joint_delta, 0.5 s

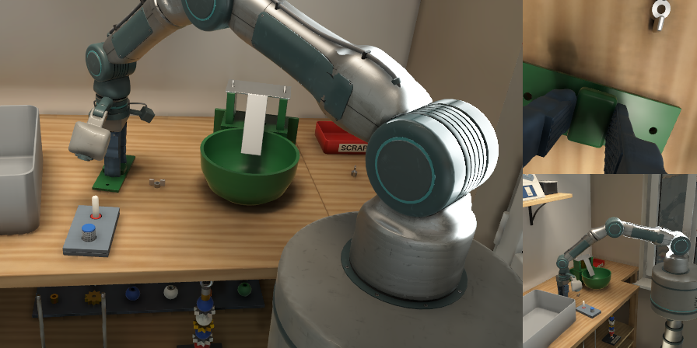R joints -53 69 61 0 50 -42, 457 568 23, -1 0 -100, -100 -8 1, 31. Torso joints 310. Base. Camera -701 149 741, 86 7 -50, 14 -99 9

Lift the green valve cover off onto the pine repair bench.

R500504502500489500513 B500500500
